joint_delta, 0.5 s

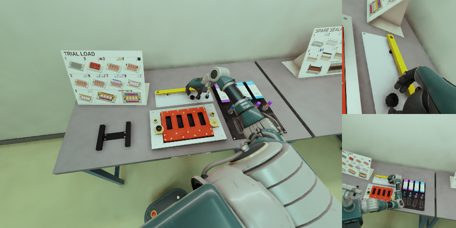R joints 11 47 2 78 67 -64 -39, 529 -433 918, 0 0 -100, 91 40 0, 39, tips 15 20 124, 23 74 125, 7 74 125, -10 40 66, -22 39 60. Torso joints 830. Base. Head -30 56. Camera 114 -41 1539, 48 -27 -83, -50 -87 0

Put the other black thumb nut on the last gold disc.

R498490495483498515484501t500500500i500500500m500500500r500500500l500500500 B500500500 E501499
